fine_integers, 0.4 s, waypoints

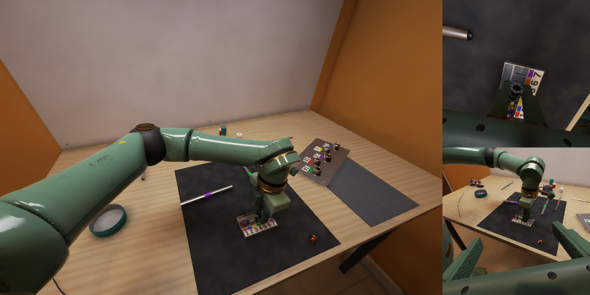R 372 -188 216, 27 90 -35, 96 -21 19, 110. L 499 70 26, -5 2 -100, -67 -74 1, 20. Base. Camera 194 40 472, 72 37 -59, 46 -89 0
37193,-18830,21638,-16073,-14806,-13092,11000,49944,7023,2570,-29255,11236,820,1996,0,0,0

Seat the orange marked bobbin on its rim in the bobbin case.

37194,-18831,21637,-16072,-14809,-13097,11000,49924,6963,2736,-29254,11237,816,2996,2,25,-3
